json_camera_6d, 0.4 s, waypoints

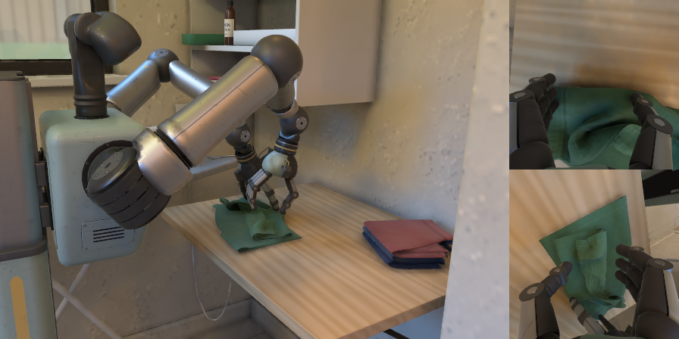R 37 94 1241, -27 94 20, -94 -23 -24, 66, tips 0 -43 145, 23 41 147, 0 41 147, -23 41 147. L 25 87 1433, 31 80 51, 54 29 -79, 112, tips 0 65 145, 23 -64 146, 0 -64 146, -23 -64 147. Camera 499, 1 -97 -26
{"right": {"position": [0.037, 0.094, 1.241], "rotation": [0.178, 0.253, -0.951, -0.945, -0.226, -0.237], "gripper": 0.066, "thumb": [0.000, -0.043, 0.145], "index": [0.023, 0.041, 0.147], "middle": [0.000, 0.041, 0.147], "ring": [-0.023, 0.041, 0.147]}, "left": {"position": [0.025, 0.087, 1.433], "rotation": [0.782, -0.519, 0.345, 0.541, 0.291, -0.789], "gripper": 0.112, "thumb": [0.000, 0.065, 0.145], "index": [0.023, -0.064, 0.146], "middle": [0.000, -0.064, 0.146], "ring": [-0.023, -0.064, 0.147]}}

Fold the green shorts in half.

{"right": {"position": [0.036, 0.094, 1.241], "rotation": [0.177, 0.253, -0.951, -0.945, -0.225, -0.236], "gripper": 0.066, "thumb": [0.000, -0.043, 0.145], "index": [0.023, 0.041, 0.147], "middle": [0.000, 0.041, 0.147], "ring": [-0.023, 0.041, 0.147]}, "left": {"position": [0.026, 0.099, 1.437], "rotation": [0.782, -0.519, 0.344, 0.541, 0.291, -0.789], "gripper": 0.111, "thumb": [0.000, 0.066, 0.145], "index": [0.023, -0.064, 0.146], "middle": [0.000, -0.064, 0.146], "ring": [-0.023, -0.064, 0.146]}}
